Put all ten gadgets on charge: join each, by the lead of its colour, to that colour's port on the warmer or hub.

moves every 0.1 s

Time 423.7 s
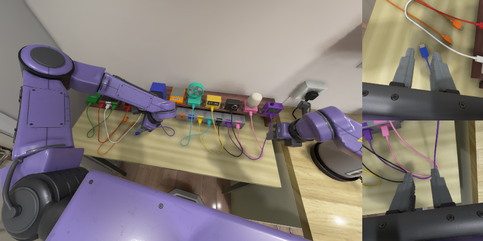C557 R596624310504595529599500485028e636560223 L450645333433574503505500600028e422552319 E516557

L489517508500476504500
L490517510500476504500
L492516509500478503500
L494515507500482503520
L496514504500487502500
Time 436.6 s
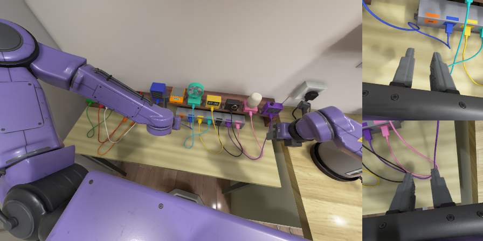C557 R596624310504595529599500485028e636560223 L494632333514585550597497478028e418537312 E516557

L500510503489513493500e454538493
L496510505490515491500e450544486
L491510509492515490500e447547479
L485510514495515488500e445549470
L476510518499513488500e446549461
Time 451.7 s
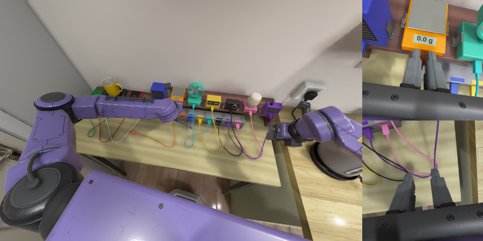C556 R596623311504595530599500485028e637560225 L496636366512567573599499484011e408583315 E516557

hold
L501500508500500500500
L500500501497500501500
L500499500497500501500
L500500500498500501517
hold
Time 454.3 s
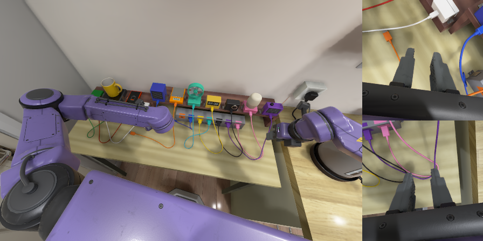C557 R596624310504595529599500485028e637560223 L462638338458577547574499567028e403578311 E516557

L467518493503475504500
L468520494504476506500
L470520495504476507500
L470521496504476507500
L471521496504476508500
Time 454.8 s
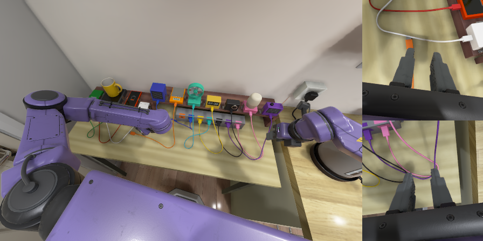C557 R596624310504595529599500485028e637560223 L449646336438571533547500588028e404579312 E516557

L474521497503479507500e508503505
L479519497502483506520e509500506
L486517498501488504500
L492515499501493503500
L496512499
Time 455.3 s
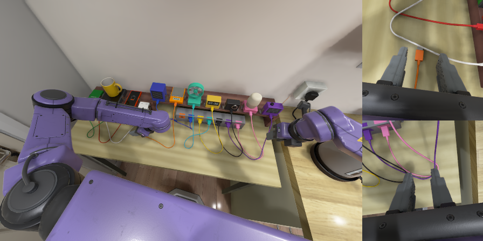C557 R596624310504595529599500485028e636560223 L441653335426565519525500597048e407580313 E516557

L498508500
hold
hold
hold
hold
L496504501500499500479
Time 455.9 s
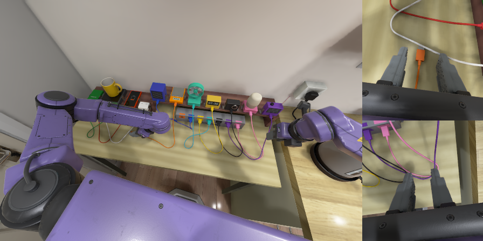C557 R596624310504595529599500485028e636560223 L441655335426564519524500597048e408582313 E516557

L491508501
L487514502
L486517503500499500500
L489518502
L494517501
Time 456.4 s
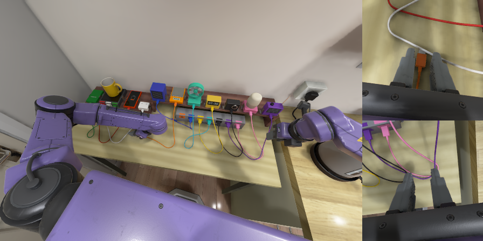C557 R596624310504595529599500485028e637560223 L436661336425564517522500597027e406584311 E516557

L498514500
L500511500
L500507501
hold
L500502500
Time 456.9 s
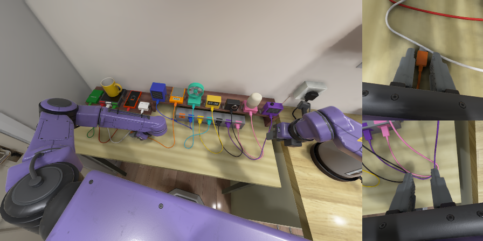C557 R596624310504595529599500485028e637560223 L436665336425564517522500597027e406587311 E516557

hold
L500501500500500499473
hold
hold
hold
L500501500500500500500
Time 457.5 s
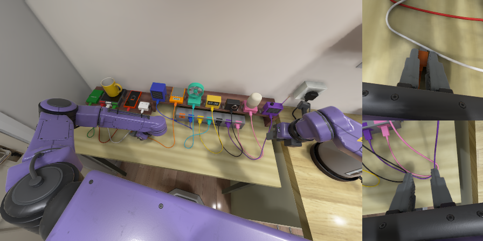C557 R596624310504595529599500485028e636560223 L436665336425564517522500597016e406587311 E516557

hold
hold
hold
L507496498
L515491497500502499500
L524482495499507497500
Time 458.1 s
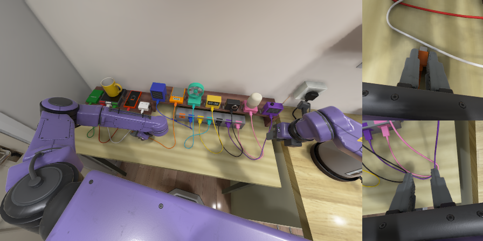C557 R596624310504596529599500485028e637560223 L439663335426565518523500597016e407587311 E516557

L528475494499512496500
L530470494498517495500
L530468495498520494500
L530470495497522494500
L531472495497523494500
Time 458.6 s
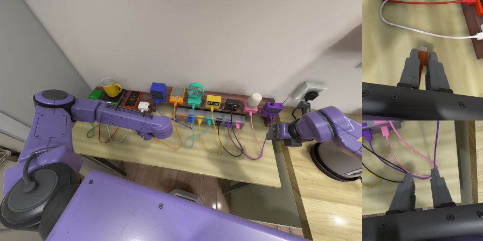C557 R596624310504595529599500485028e637560223 L451651333438571533547500588016e407580314 E516557

L533476495496524495500
L535478495496524496500
L537480494497524496500
L538482494497524497500
L538484494497524497500
